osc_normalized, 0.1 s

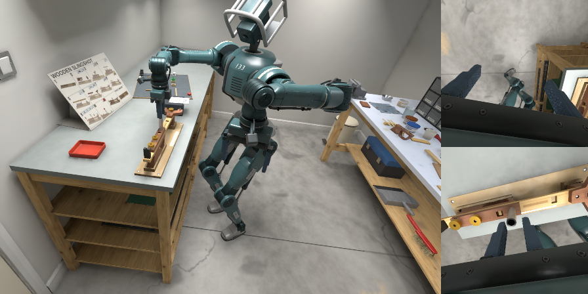R 479 44 183, 0 0 -100, -49 -87 0, 28. L 353 536 268, -1 0 -100, 71 -71 -1, 110. Base. Camera 678 961 690, -40 -71 -58, -90 42 10

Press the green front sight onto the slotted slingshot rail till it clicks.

[-0.068, -0.099, 0.008, 0.001, -0.002, 0.011, 0.52, 0.000, 0.000, 0.000, 0.000, 0.000, 0.000, -1.00, 0.000, 0.000, 0.000]
